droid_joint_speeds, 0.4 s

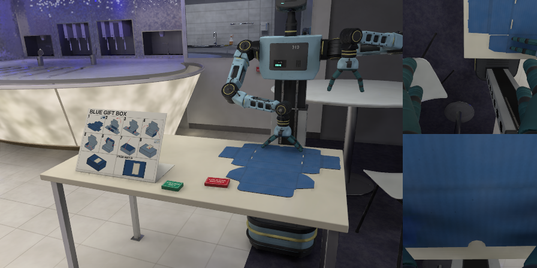R joints 38 15 -83 93 40 -84 169, 324 12 -4, 0 1 -100, -2 -100 -1, 112, tips 19 -94 113, 19 96 112, -19 95 112, -19 -94 113. L joints 109 77 -95 128 -78 98 -38, 362 278 332, 0 0 -100, 0 -100 0, 112, tips 19 66 131, 19 -66 131, -19 -66 131, -19 66 131. Torso joints 768. Base. Camera 1901 187 612, -88 -35 -32, -35 94 -4

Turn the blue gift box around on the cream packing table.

[-0.02, 0.00, 0.02, 0.01, -0.02, -0.02, -0.01, 0.00, 0.000, 0.000, 0.000, 0.000, -0.002, 0.002, 0.000, -0.003, 0.003, 0.000, -0.003, -0.002, 0.00, 0.00, 0.00, 0.00, 0.00, 0.00, 0.00, 0.00, 0.000, 0.000, 0.000, 0.000, 0.000, 0.000, 0.000, 0.000, 0.000, 0.000, 0.000, 0.000, 0.000, 0.000, 0.000, 0.000]
